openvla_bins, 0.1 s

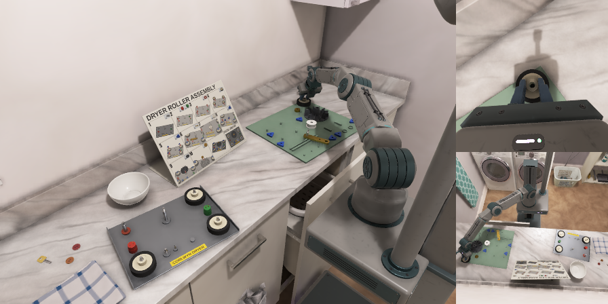R 412 -294 1695, -5 33 94, 99 -13 10, 25. Base. Camera 821, -4 -81 -59

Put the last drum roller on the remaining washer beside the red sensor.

124 119 116 129 126 128 1 128 128 128
